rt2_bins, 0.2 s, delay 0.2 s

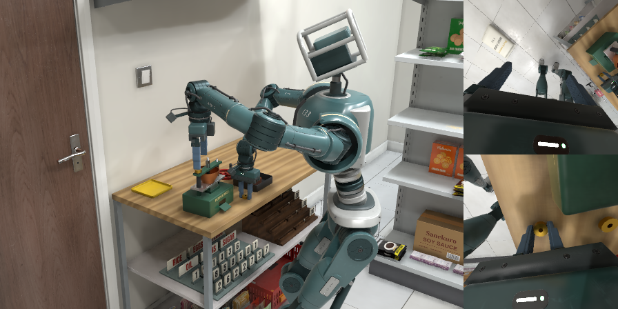R 342 -223 14, 0 0 -100, 92 -40 0, 26. L 442 238 354, 0 0 -100, 0 -100 0, 110. Base. Camera 184 1636 904, 11 -93 -35, -99 -11 0

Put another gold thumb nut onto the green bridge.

0 131 129 160 128 128 189 254 128 128 128 128 128 128 0 128 128 128
